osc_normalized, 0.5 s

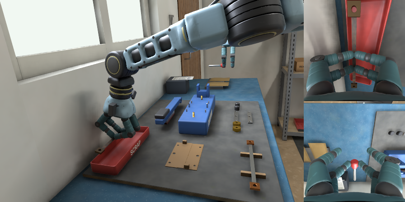R 483 -162 164, 0 0 -100, -24 97 0, 57, tips 19 -37 131, 19 37 131, -19 16 131, -19 -16 131. L 623 466 54, 23 5 -97, -95 -22 -24, 0, tips 18 7 109, 19 -8 109, -19 -8 109, -19 7 109. Base. Camera 195 865 336, 56 -77 -30, -82 -56 -10

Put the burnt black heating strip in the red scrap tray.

[0.000, 0.000, 0.000, 0.000, 0.000, 0.000, -0.03, 0.000, 0.000, 0.000, 0.000, 0.000, 0.000, 0.000, 0.000, 0.000, 0.000, 0.000, 0.000, -0.030, -0.029, -0.166, -0.012, 0.072, 0.013, 0.99, 0.000, 0.000, 0.000, 0.000, 0.000, 0.000, 0.000, 0.000, 0.000, 0.000, 0.000, 0.000, 0.000, 0.000, 0.000]
